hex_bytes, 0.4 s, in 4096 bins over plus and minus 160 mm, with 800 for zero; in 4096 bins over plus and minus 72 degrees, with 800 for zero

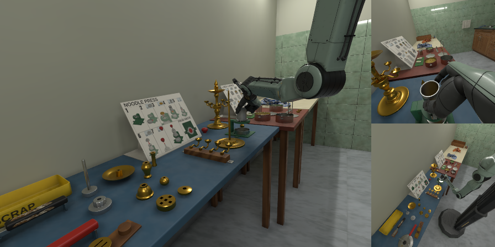R 312 218 1114, -34 73 59, 86 0 51, 29, tips 23 25 148, 21 93 149, 8 54 76, -14 51 68. Base. Camera 357, -2 23 97, 100 8 0

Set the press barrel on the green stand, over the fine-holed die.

85B7EE7A58298047D6BAF7FD67D8677D89C486F8008008008008008008008007FF
